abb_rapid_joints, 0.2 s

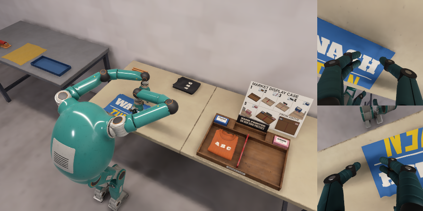R joints 118 76 -88 134 101 -76 8, 360 -165 870, -6 2 -100, 27 96 0, 44, tips 0 -31 146, 12 29 146, -12 30 147. L joints 125 15 -85 53 -75 90 -7, 530 -105 873, -8 5 -100, 31 -95 -8, 43, tips 0 31 145, 12 -29 147, -12 -30 146. Torso joints 388. Base. Camera -584 -892 2176, 61 36 -71, 49 -87 -1
T_ROB_R: MoveAbsJ [118.3,75.8,-87.7,134.2,100.7,-76.3,7.9], vmax, fine, tool0;
T_ROB_R: g_MoveTo 43.6;
T_ROB_R: Set_thumb [0.0,-31.1,145.8];
T_ROB_R: Set_index [11.5,29.4,146.5];
T_ROB_R: Set_middle [-11.5,29.9,146.7];
T_ROB_L: MoveAbsJ [124.5,14.6,-85.4,53.1,-75.2,89.9,-7.5], vmax, fine, tool0;
T_ROB_L: g_MoveTo 43.0;
T_ROB_L: Set_thumb [0.0,30.6,145.3];
T_ROB_L: Set_index [11.5,-29.4,146.6];
T_ROB_L: Set_middle [-11.5,-29.7,146.5];
Set_torso [388.3];
Set_base [0.0,0.0,0.0];

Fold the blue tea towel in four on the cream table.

T_ROB_R: MoveAbsJ [116.5,76.8,-87.5,138.3,96.6,-74.8,4.3], vmax, fine, tool0;
T_ROB_R: g_MoveTo 43.8;
T_ROB_R: Set_thumb [0.0,-31.2,145.7];
T_ROB_R: Set_index [11.5,29.5,146.4];
T_ROB_R: Set_middle [-11.5,30.0,146.7];
T_ROB_L: MoveAbsJ [124.7,9.3,-85.8,48.6,-77.1,88.8,-14.7], vmax, fine, tool0;
T_ROB_L: g_MoveTo 43.2;
T_ROB_L: Set_thumb [0.0,30.7,145.3];
T_ROB_L: Set_index [11.5,-29.6,146.6];
T_ROB_L: Set_middle [-11.5,-29.9,146.4];
Set_base [0.0,-0.2,0.0];
